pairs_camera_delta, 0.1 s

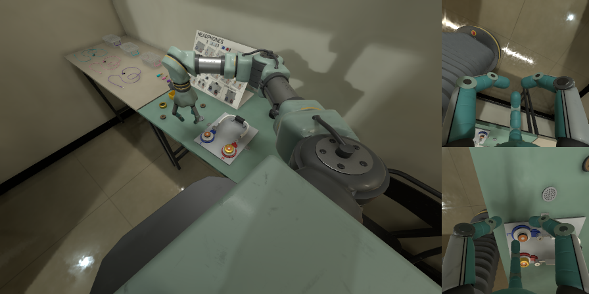R -139 -135 669, 0 56 83, 96 -23 16, 53, tips 0 -35 147, 30 17 146, -30 17 147. L -469 296 261, 0 57 82, -96 23 -16, 22, tips 0 19 133, 17 -10 132, -17 -9 133. Base. Head -41 55. Camera 584, 0 -57 -82

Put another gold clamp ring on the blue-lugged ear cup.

R: position x=+1 y=+1 z=-1 grip=-1 thumb thumb_x=+0 thumb_y=+0 thumb_z=+0 index index_x=-1 index_y=-1 index_z=+0 middle middle_x=+0 middle_y=+0 middle_z=+0 | L: position x=+1 y=+1 z=-1 grip=+1 thumb thumb_x=+0 thumb_y=-1 thumb_z=+0 index index_x=+0 index_y=+0 index_z=+0 middle middle_x=+0 middle_y=+0 middle_z=+0 | base forward=+5 left=+0 turn_left=+0.0 | head pan=+0.1 tilt=+0.0
